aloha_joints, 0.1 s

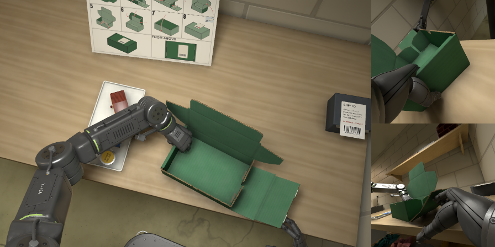R joints -17 26 8 71 134 -74 -68, 340 -259 870, 11 94 -32, 86 8 51, 79, tips 13 -6 105, 17 84 106, 4 85 105, -11 86 102, -23 85 87. L joints 42 27 -61 66 89 -66 -82, 487 99 836, 1 -1 -100, 21 98 -1, 3, tips 14 -28 103, 16 -44 105, 5 -43 105, -11 -42 102, -23 -41 91. Torso joints 842. Base. Camera 194 -38 2043, 30 12 -95, 37 -93 0
[0.737, 0.465, -1.063, 1.146, 1.547, -1.150, -1.436, 0.04, 0.014, -0.028, 0.103, 0.016, -0.044, 0.105, 0.005, -0.043, 0.105, -0.011, -0.042, 0.102, -0.023, -0.041, 0.091, -0.291, 0.452, 0.143, 1.247, 2.337, -1.300, -1.191, 0.98, 0.013, -0.006, 0.105, 0.017, 0.084, 0.106, 0.004, 0.085, 0.105, -0.011, 0.086, 0.102, -0.023, 0.085, 0.087, 0.842, 0.000, 0.000, 0.000]

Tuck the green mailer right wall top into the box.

[0.731, 0.448, -1.069, 1.107, 1.545, -1.145, -1.452, 0.00, 0.017, -0.058, 0.088, 0.017, -0.027, 0.097, 0.004, -0.035, 0.101, -0.010, -0.037, 0.100, -0.023, -0.041, 0.091, -0.210, 0.463, 0.078, 1.220, 2.356, -1.354, -1.359, 1.00, 0.012, -0.008, 0.105, 0.018, 0.088, 0.105, 0.004, 0.086, 0.105, -0.011, 0.087, 0.102, -0.023, 0.084, 0.088, 0.841, 0.000, 0.000, 0.000]
